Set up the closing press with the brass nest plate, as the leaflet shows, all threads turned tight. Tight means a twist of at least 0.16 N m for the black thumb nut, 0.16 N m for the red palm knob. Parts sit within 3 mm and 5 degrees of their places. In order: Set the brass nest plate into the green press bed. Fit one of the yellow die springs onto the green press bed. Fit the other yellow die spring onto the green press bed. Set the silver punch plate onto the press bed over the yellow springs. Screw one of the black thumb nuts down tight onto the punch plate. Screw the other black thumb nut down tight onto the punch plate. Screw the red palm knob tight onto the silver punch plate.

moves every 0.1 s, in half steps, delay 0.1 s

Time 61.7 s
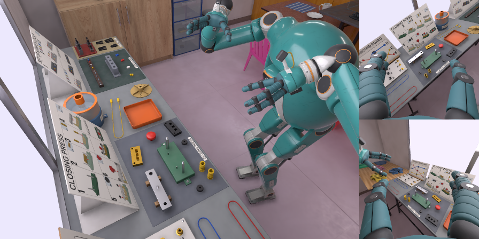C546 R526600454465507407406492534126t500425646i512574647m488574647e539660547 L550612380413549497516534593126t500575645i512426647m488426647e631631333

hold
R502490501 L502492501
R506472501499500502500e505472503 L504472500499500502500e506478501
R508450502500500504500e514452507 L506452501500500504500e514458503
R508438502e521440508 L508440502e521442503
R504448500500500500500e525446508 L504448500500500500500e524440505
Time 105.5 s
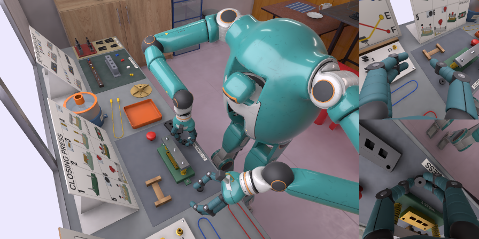C546 R503701412500600500596500472016t500483645i512516646m488516647e472626478 L513664332419558508510500599044t500531645i512470646m488470647e633632311

R500492500500496500500
R500480500500490500500
R500464500499476502500
R500454500499460502500
R498444499500442500500
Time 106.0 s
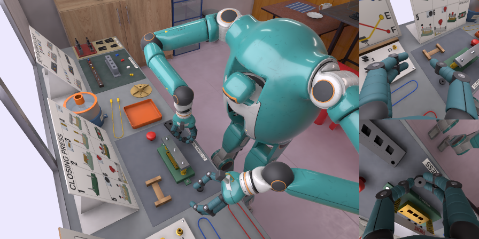C546 R503695412500600500599500485016t500483645i512516646m488516647e472624478 L513664332419558508510500599044t500531645i512470646m488470647e633632311

R495440497500428500500
R484444491500420500500
R475452484500416500500
R464462475500416500500
R455470470500416500500
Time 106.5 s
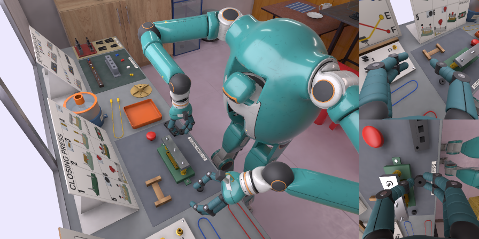C546 R499681409500600500585500552016t500483645i512516646m488516647e470613478 L513664332419558508510500599044t500531645i512470646m488470647e633632311

R449476469500418500500
R450478470497422501500
R461486476497436501500
R473494483500454500500
R485500489500474500500
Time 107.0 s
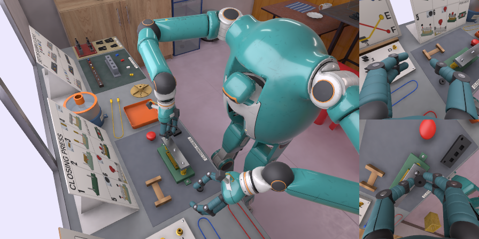C546 R488675402500600499535500594016t500483645i512516646m488516647e471609475 L513664332419558508510500599044t500531645i512470646m488470647e633632311

R494502494499490502500
R498504499
hold
R500500500500500500500
hold
R500500500
R500504500504500500500
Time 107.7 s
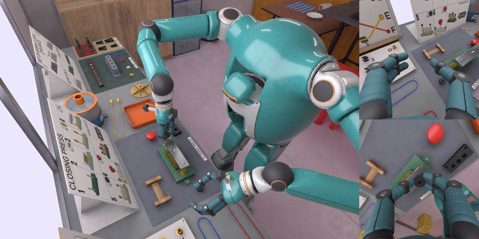C546 R486675401500600499527501596016t500483645i512516646m488516647e471609474 L513664332419558508510500599044t500531645i512470646m488470647e633632311

R502508501509500500500
R500508500507500499500
R498508499
R500510500e501498498
R502512501
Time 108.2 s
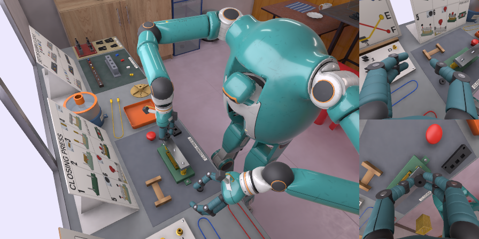C546 R486677401500600504527496596016t500483645i512516646m488516647e471610472 L513664332419558508510500599044t500531645i512470646m488470647e633632311

R500510500
R500510500
hold
R502502501
hold
hold
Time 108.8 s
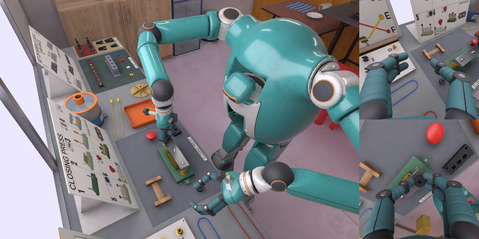C546 R486679401500600504527497596016t500483645i512516646m488516646e471610472 L513664332419558508510500599044t500531645i512470646m488470647e633632311

R502502501500522500500
R502500501502550501500t500513495i500489496
R502500501501576503500
R502500501500594504500
R502500501500604504500e499498502
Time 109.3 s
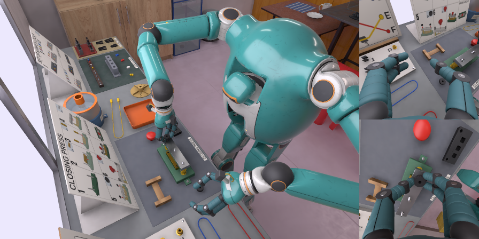C546 R486679401500600504564497577016t500483645i512516646m488516646e471610472 L512664332419558508510500599044t500531645i512470646m488470647e633632311

R502500501501606503500
R502500501501606503500
R502500501501606503500
R502500501501606503500e500498500
R502500501501604503500
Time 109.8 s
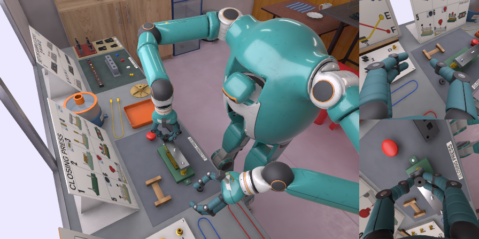C546 R486679401500600503600500490016t500482645i512515646m488516646e471611472 L513664332419558508510500599044t500531645i512470646m488470647e633632311

R502500501502604505500
R502500501502606505500
R502500501501606503500
R502500501501606503500e500498500
R502500501500604504500
